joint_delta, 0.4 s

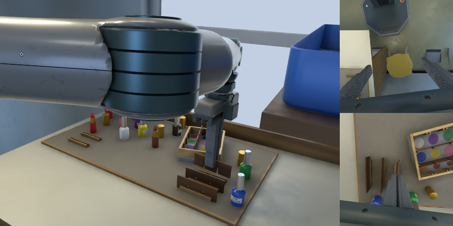R joints 96 82 -103 87 -89 84 -71, 501 -663 57, 0 1 -100, 97 -25 0, 2. L joints 115 26 -73 128 -55 96 -72, 355 72 325, 0 0 -100, 0 100 0, 128. Torso joints 616. Base. Camera -109 -792 419, 87 34 -36, 38 -92 3

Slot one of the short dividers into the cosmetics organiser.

R514489532495498549853498 B500500500
